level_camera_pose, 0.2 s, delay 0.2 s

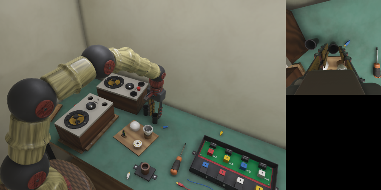R 69 876 862, 1 100 0, 78 -1 -62, 40. Base. Camera 954, 0 65 76, 100 0 0
R517719466501600500578499438040 B500500500

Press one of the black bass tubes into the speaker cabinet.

R516714466501600500579499438028
